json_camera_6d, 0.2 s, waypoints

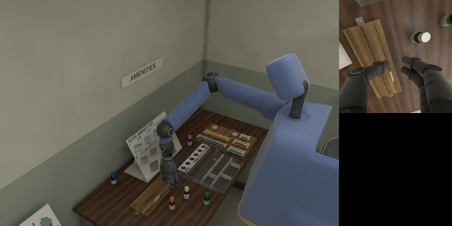R -3 408 1794, 4 88 46, 61 35 -71, 30, tips 0 -27 176, 15 25 178, -15 25 178. Base. Camera 1365, 0 -86 -52
{"arm": {"position": [-0.003, 0.408, 1.794], "rotation": [0.792, -0.313, 0.524, 0.609, 0.346, -0.714], "gripper": 0.030, "thumb": [0.000, -0.027, 0.176], "index": [0.015, 0.025, 0.178], "middle": [-0.015, 0.025, 0.178]}, "base": [0.000, 0.000, 0.000]}

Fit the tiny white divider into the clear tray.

{"arm": {"position": [-0.033, 0.418, 1.777], "rotation": [0.687, -0.366, 0.628, 0.726, 0.295, -0.621], "gripper": 0.031, "thumb": [0.000, -0.027, 0.177], "index": [0.015, 0.025, 0.177], "middle": [-0.015, 0.026, 0.177]}, "base": [0.000, 0.000, 0.000]}
